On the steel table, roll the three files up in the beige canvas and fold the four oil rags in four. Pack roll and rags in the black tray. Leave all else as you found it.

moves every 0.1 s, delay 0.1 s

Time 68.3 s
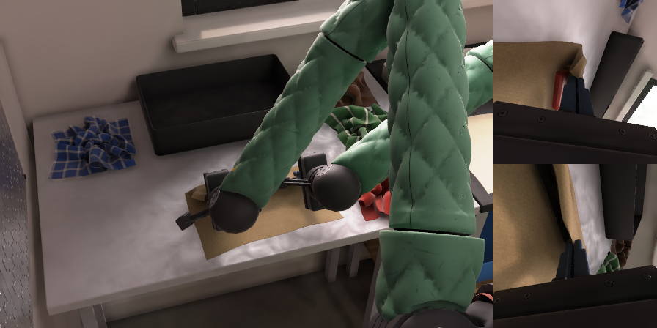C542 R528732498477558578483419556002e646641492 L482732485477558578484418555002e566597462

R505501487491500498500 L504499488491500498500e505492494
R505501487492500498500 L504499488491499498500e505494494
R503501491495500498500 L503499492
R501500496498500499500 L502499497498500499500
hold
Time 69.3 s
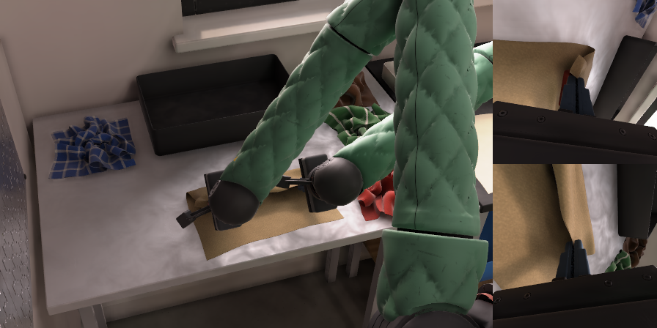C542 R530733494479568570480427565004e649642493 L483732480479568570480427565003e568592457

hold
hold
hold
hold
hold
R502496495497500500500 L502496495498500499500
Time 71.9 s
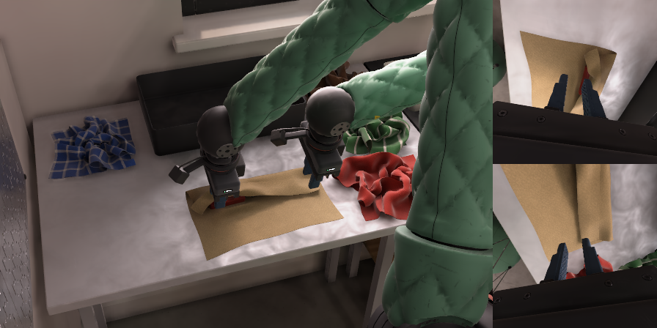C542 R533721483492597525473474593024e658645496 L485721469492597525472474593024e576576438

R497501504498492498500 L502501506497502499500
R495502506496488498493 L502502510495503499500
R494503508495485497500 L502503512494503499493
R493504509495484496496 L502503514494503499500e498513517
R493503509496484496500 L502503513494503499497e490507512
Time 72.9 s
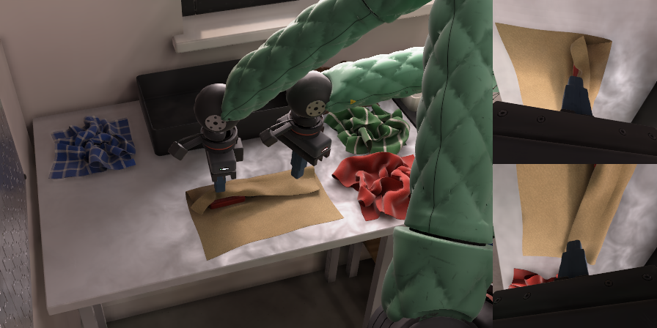C542 R526725492496600506428493570000e652657498 L487725482498600507482493598000e580587451

R492508509496484497500 L502507513496504499500
R492512508498486498500 L502511513497504499500
R493515507499490499500 L502512512498503500500
R496513506500493499500 L502511509499502500500
R498509504500496500500 L502507506
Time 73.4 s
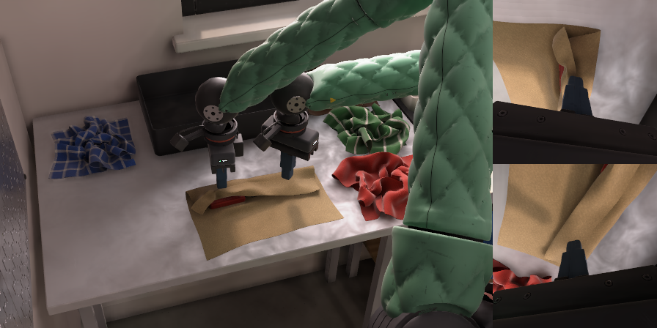C542 R521732497500600500413500550000e647664498 L487731489500600500488500599000e580594457

R500504501 L501503502
hold
hold
hold
hold
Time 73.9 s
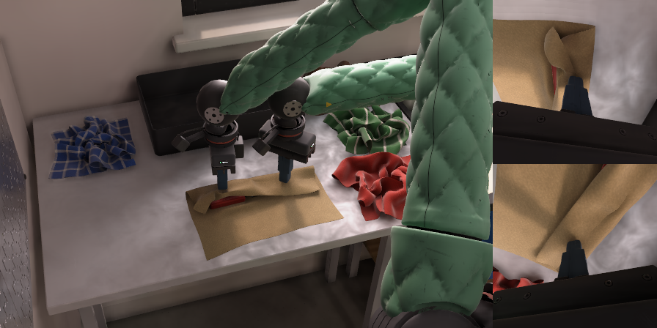C542 R521734498500600500412500548000e647665498 L487733491500600500488500599000e579595458

R500499499500499500500
L501499499
R501499499
L501499499
R501500499 L501499499
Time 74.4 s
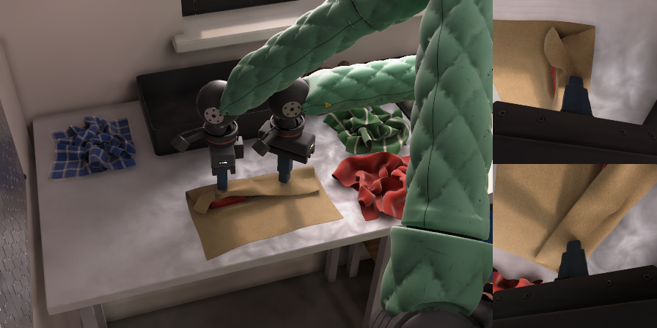C542 R521735498500600500412500547000e646666498 L487733491500600500488500599000e579595458

L501500499
hold
R501499499
hold
hold
hold
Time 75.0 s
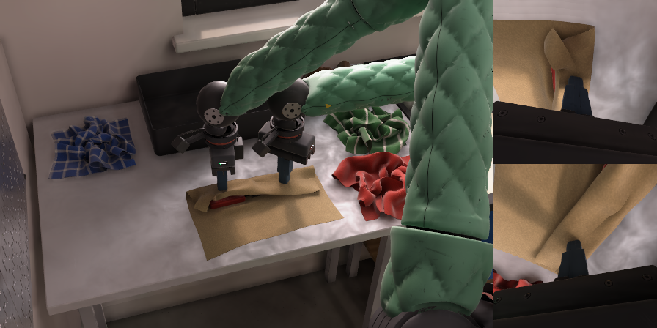C542 R521735498500600500412500547000e646666498 L487734491500600500488500599000e579595458

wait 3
R501499499 L501499499
hold
R501500499
hold
R501500499
L501500499
hold
L501499499
hold
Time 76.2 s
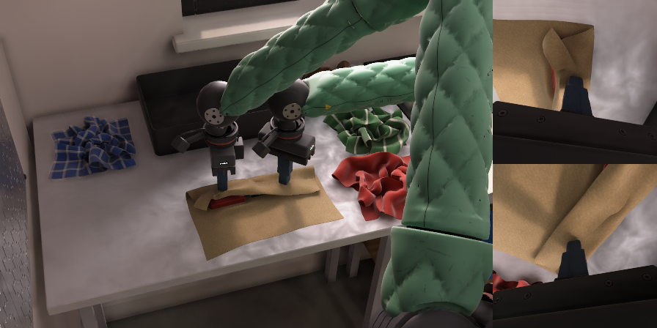C542 R521736498500600500412500547000e646666498 L487733491500600500488500599000e579595458

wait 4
R502499498 L502499497
R502499496 L502499495
R502499494 L503499493
R503499493 L503500493
R503499494 L503499493
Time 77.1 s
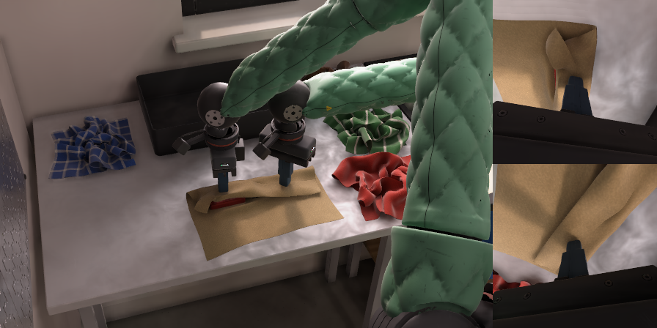C542 R521736496500600500412500547000e647666498 L488733489500600500488500599000e579594458

R502499494500501500500 L503499493500501500500
R502499494 L502499494
R503499494 L502499493
R503499494 L503499493
R503499494 L503499493
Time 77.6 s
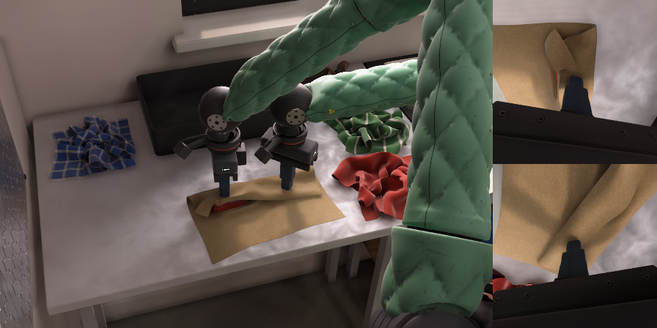C542 R522736493500600500412500548000e647666499 L489734485500600500489500599000e579593456

R503499494 L503499493
R502500494 L503499493
R502500494 L503499493
R503499494 L502499493
R503499495 L502499495
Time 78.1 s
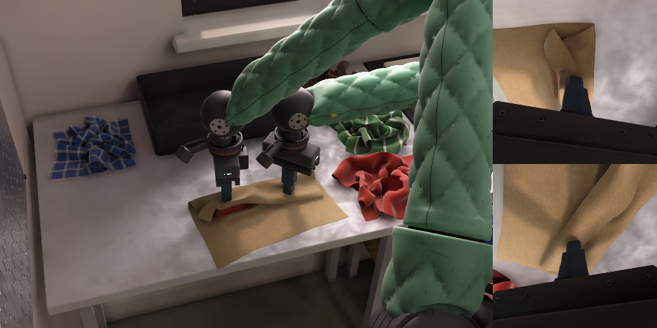C542 R523737491500600500412500548000e648666499 L490734482500600500489500599000e580592455

hold
hold
hold
R500491500500498500500 L500493498
R499483499500495500500 L500487498
R497478498500491500500 L497482498501499500500
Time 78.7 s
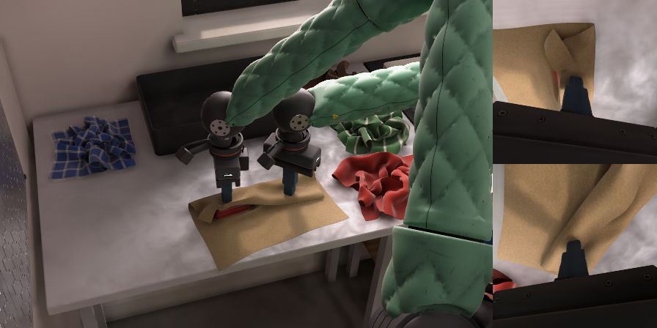C542 R523735490500600500411500546000e648665498 L490732482500600500489500599000e581591454

R493478497500487500500 L493480498
R489484496500484500500 L489484497500499500500
R487491495500483500500 L487490496500498500500
R487497496500484500500 L482493495
R486498495500483500500 L478493494500498500500e480504508
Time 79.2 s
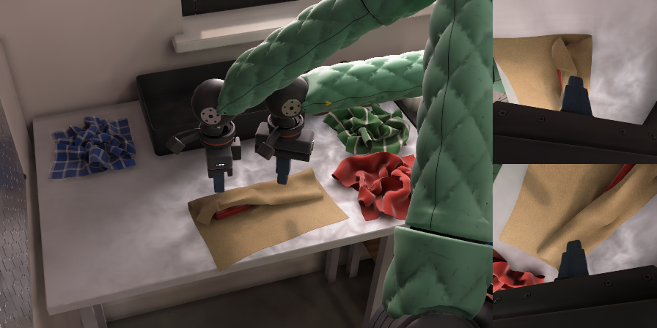C542 R518727489500600500402500522000e642663497 L484725481500600501487499599000e578589453

R486498494500483500500 L477493494500498500500e479505508
R486497494500483500500 L476492494500497501500e479505509
R486497495500483500500 L476491494e479506509
R487498495500484501500 L478492493500498500500e480507509
R489498496500485501500 L480493494500498500500e481508509
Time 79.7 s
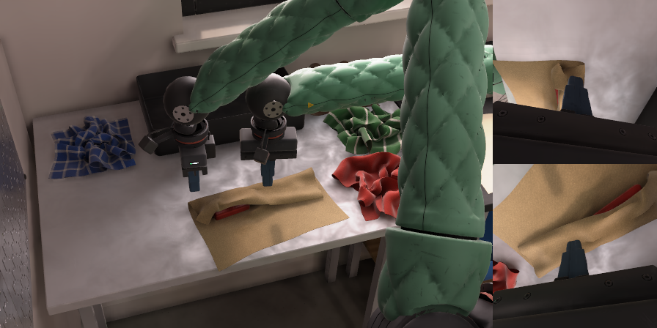C542 R510727487501600500401501490000e634665495 L471722478500600500483500599000e568589454

R490498497501488500500 L483494496500498501500e483507508
R492498497501491500500 L487495496
R495498497500493500500 L491496496500499500500
L496496498
hold
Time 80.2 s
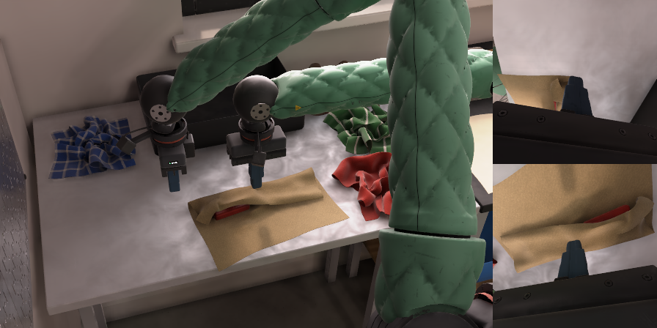C542 R505727486501600500404500472000e631666493 L463720476500600500480500598000e563588454

hold
hold
R500499499500500500538 L501499499500500500540
L501499499500500500540
R501498498 L501498499500500500540
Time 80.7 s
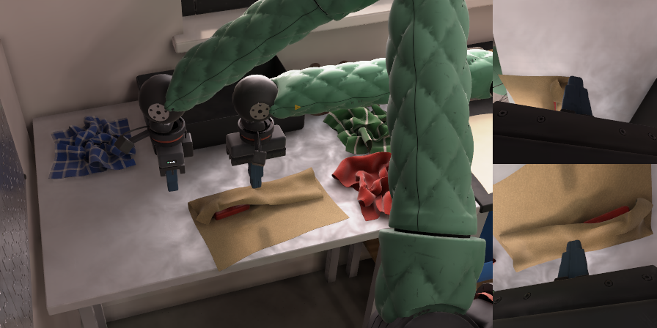C542 R505727486501600500404500472000e630666493 L463720476500600500480500598000e563589454

L501498499500500500540
L501498499500500500540
L501498499500500500536
hold
hold
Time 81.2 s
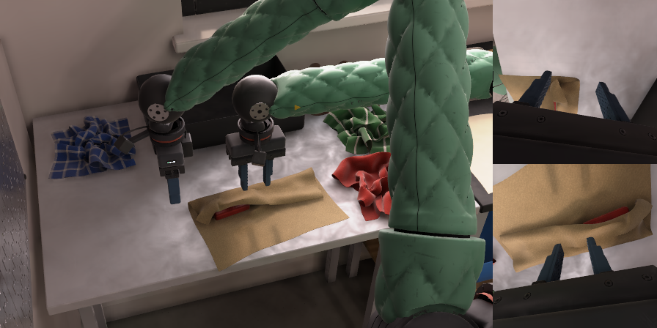C542 R505727485501600500404500472038e630666493 L463720476500600500480500598076e563589454

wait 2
Le493504503
Le487497497
Le483493493
R501498499501500500512 L501498499500500500493e481492492
R505498501501501500500 L506499499500499500500e495501501
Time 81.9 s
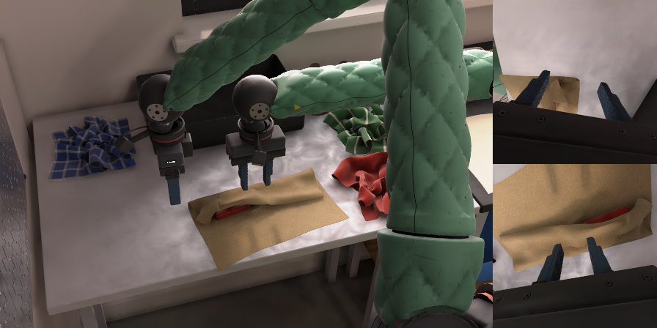C542 R505727485501600500404500472038e630666493 L463720476500600500480500598076e558584449

R512496505500503501500 L513499501501498501500e509508509
R520494509500506501500 L522500502500497501493e518510511
R526492511500508500500 L528501503500497500500
R528492511500509500500 L531502502500496500493
R527492510500510500500 L530502502500496500500
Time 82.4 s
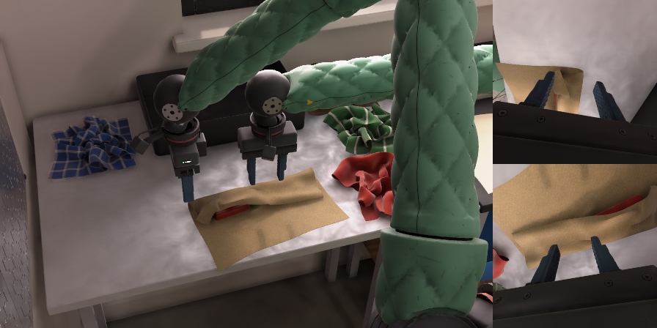C542 R514725490500600500402500481050e641664496 L473721477500600500476500597055e569585450

R527493511500510500500 L530502502500495500493
R527493511500509500500 L530502502500495500500e518504502
R527492512500509500500 L530502502500496500493e512499497
R528491512500510500500 L530503502500496500500e505494493
R527492513500511500500 L527507502500496500495e501498497
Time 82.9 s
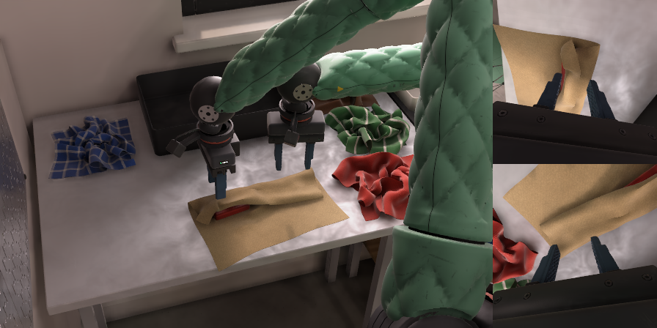C542 R528722496500600500400500499050e655661499 L488723479499600500468500595041e579583446

R526493515500511500500 L522512500500496500500e496501502
R523495516500511500500 L516516500e492505507
R519496515500510500500 L510517500501498499500e492509512
R514497512500508500500 L506514499e494511513
R510497509500506500500 L504509498500499500500e496509512
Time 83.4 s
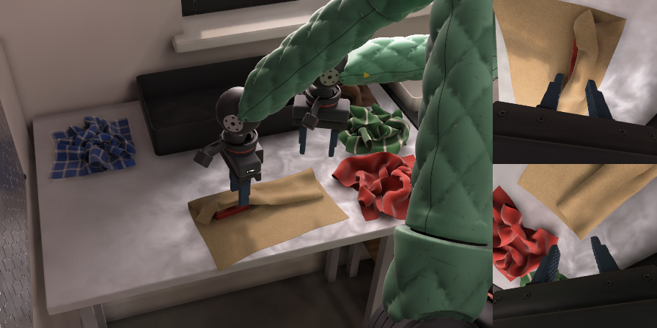C542 R539719504500600500402499519050e666660501 L497732480500600500462500593036e577583446

R507497504500504500500 L503504498
hold
hold
hold
hold
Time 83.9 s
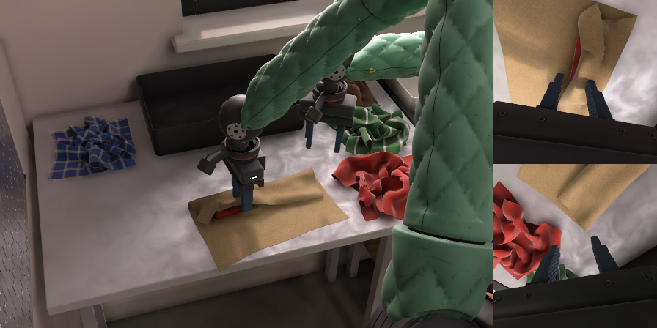C542 R541719506500600500403500523050e668659501 L498734479500600500462500592036e576583447

hold
L501498499500500500493
hold
hold
L501499499500500500493
hold
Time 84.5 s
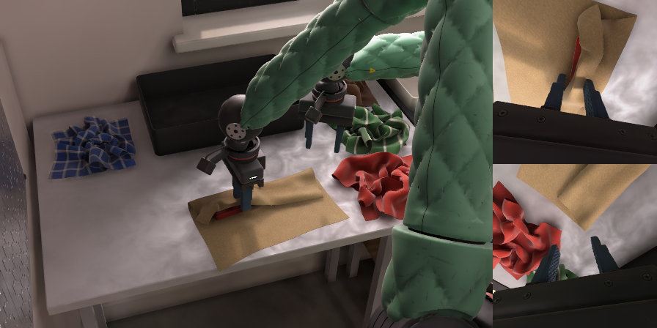C542 R541719506500600500403500523050e667659501 L498733479500600500462500592022e576583447

L501498499500500500493
hold
L501499499500500500494
hold
L501498499500500500497
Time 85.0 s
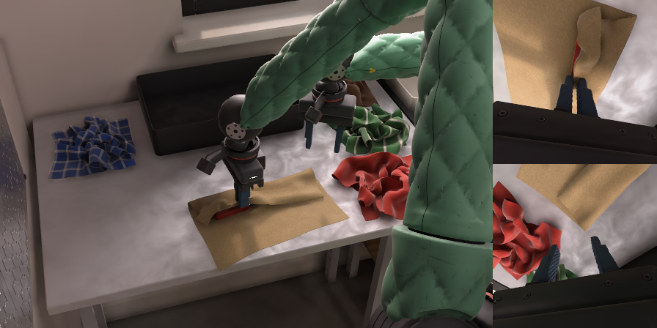C542 R541719506500600500403500523050e667659501 L498734479500600500462500592009e576583447

hold
L501499499500500501497
hold
hold
hold
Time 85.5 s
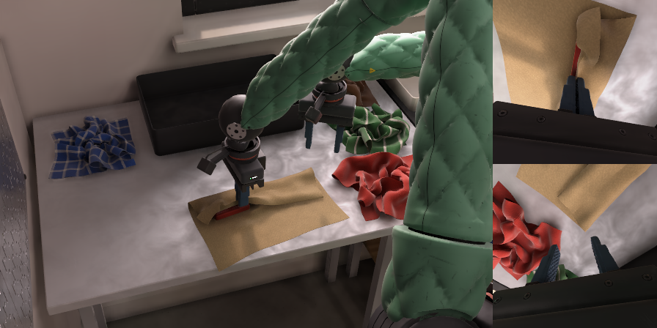C542 R541719506500600500403500523050e667659501 L498734479499600500462500592002e577583447

hold
L500494501
L499490504501500499500
L499487507501501499500
L498485509
L496487512500502500500
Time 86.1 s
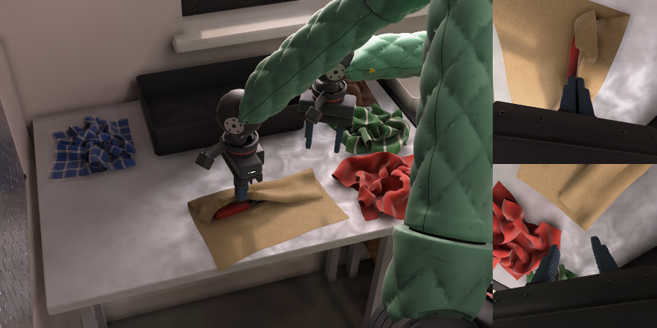C542 R541719506500600500403500523050e667659501 L497730482500600500463500593002e578583446

L495490515500502500500
L495494517500502500500
L495495518500502500500
L495497517500502500500e492511513
L495498516501502500500
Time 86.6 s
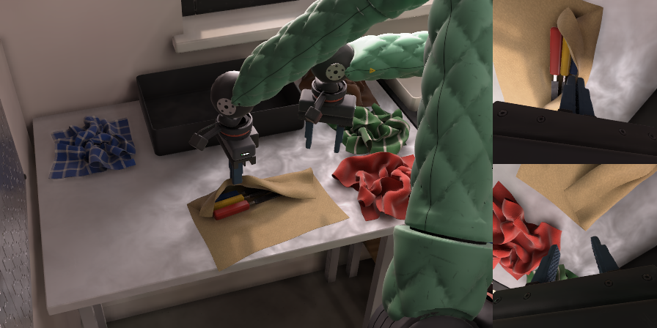C542 R541719506500600500403500523050e667659501 L494726491501600500466500594002e577585449

R501498499 L495501517501502500500
L495504516
L495507515500502501500
L496509514
L496511514501502500500
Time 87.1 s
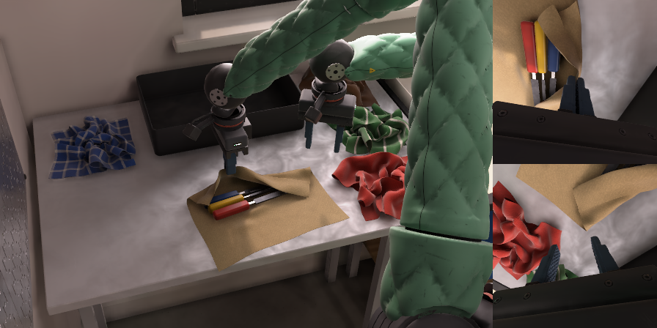C542 R541719506500600500403500523050e667659501 L491729500500600500469500595002e574590454

L496511513
L496509513500501500500
L497509513500501500500
L497506514
L497503512
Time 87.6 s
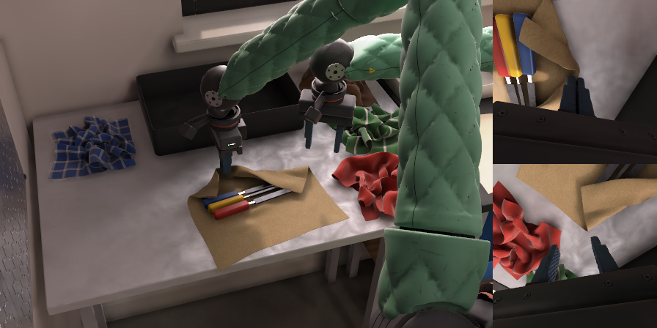C542 R541719506500600500403500523050e668659501 L488735507501600500471500596002e570595460

L498501509e493513512
L498502506e494512510
L499500503e496510509
Le498509508
hold
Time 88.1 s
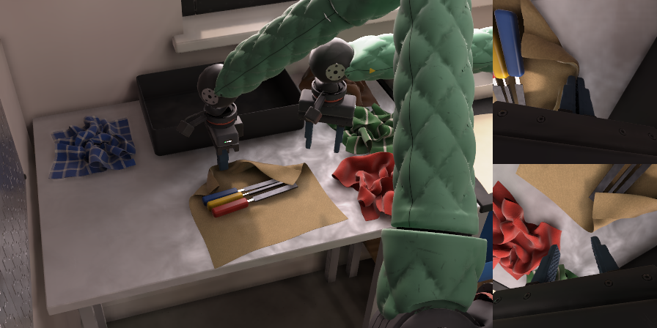C542 R541719506500600500403500523050e668659501 L487737511501600500471500596002e568596461

hold
L501498500
hold
hold
hold
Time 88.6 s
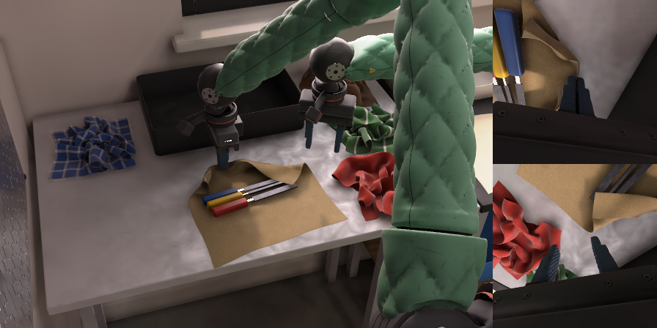C542 R541719506500600500403500523050e668659501 L487737512501600500471500596002e568597461

hold
L501498499500500501528
hold
hold
hold
hold
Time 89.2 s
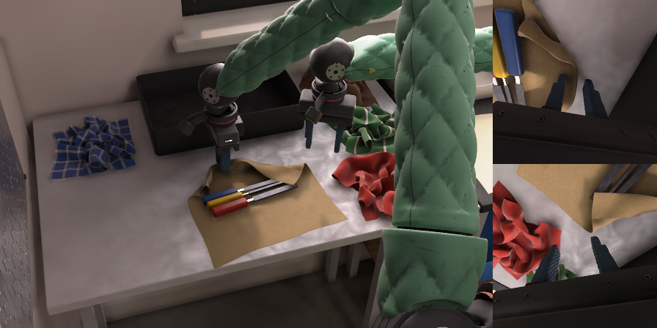C542 R541719506500600500403500523050e668659501 L487737512500600500471500596030e569597461

hold
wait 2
L501492499500500500540
L500485498500500500540
L500479493500499500540
L501477487500498500529e503494494
